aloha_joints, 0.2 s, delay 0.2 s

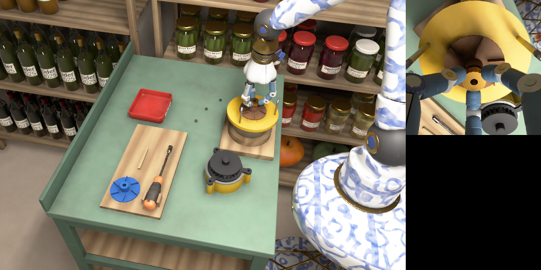R joints 71 21 38 120 -18 44 -137, 362 -239 155, 1 -1 -100, -43 90 -1, 20, tips 0 -17 146, 16 9 147, -16 9 146. Torso joints 586. Base. Camera 386 595 879, 10 -67 -73, -98 -18 3
[1.245, 0.367, 0.667, 2.087, -0.323, 0.775, -2.394, 0.14, 0.000, -0.017, 0.146, 0.016, 0.009, 0.147, -0.016, 0.009, 0.146, 0.586, 0.000, 0.000, 0.000]

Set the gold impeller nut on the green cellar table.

[1.247, 0.363, 0.668, 2.084, -0.317, 0.785, -2.400, 0.04, 0.000, -0.007, 0.141, 0.000, 0.000, 0.137, -0.001, 0.002, 0.139, 0.586, 0.000, 0.000, 0.000]
